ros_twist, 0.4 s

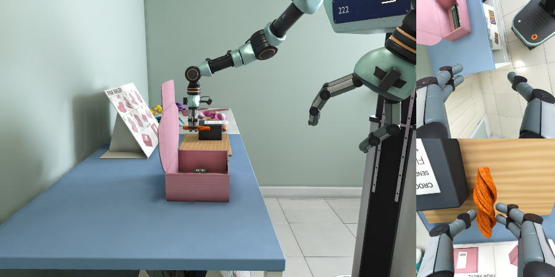R 345 -661 81, 0 -1 -100, 47 88 -1, 33, tips 0 -24 145, 12 26 146, -12 26 146. L 434 233 256, 16 -51 -85, -66 59 -47, 79, tips 0 48 145, 12 -48 146, -12 -48 146. Base. Camera 866 616 373, -41 -88 -24, -91 42 0

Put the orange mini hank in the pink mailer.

right_twist: {linear: {x: 0.032, y: 0.142, z: 0.030}, angular: {x: 0.01, y: 0.00, z: -0.62}}
right_gripper: {position: 0.018}
right_thumb: {thumb_x: 0.000, thumb_y: 0.000, thumb_z: 0.000}
right_index: {index_x: 0.000, index_y: 0.000, index_z: 0.000}
right_middle: {middle_x: 0.000, middle_y: 0.000, middle_z: 0.000}
left_twist: {linear: {x: 0.000, y: 0.000, z: 0.000}, angular: {x: 0.00, y: 0.00, z: 0.00}}
left_gripper: {position: 0.079}
left_thumb: {thumb_x: 0.000, thumb_y: 0.000, thumb_z: 0.000}
left_index: {index_x: 0.000, index_y: 0.000, index_z: 0.000}
left_middle: {middle_x: 0.000, middle_y: 0.000, middle_z: 0.000}
cmd_vel: {linear: {x: 0.000, y: 0.000}, angular: {z: 0.000}}
